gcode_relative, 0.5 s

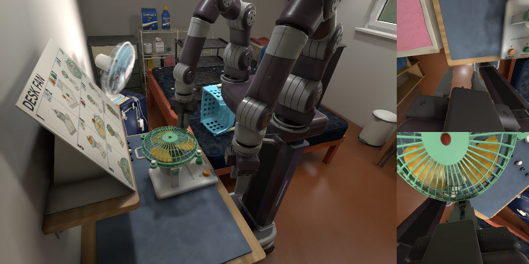R 347 -70 236, -1 -1 -100, 71 -70 0, 14. L 318 311 284, -1 0 -100, -31 -95 0, 45. Base. Camera 605 650 754, -34 -74 -58, -93 37 6

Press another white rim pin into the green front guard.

T1 G91 G1 X0.1 Y-0.1 Z0.4 A0.0 B0.0 C0.0 S0.0
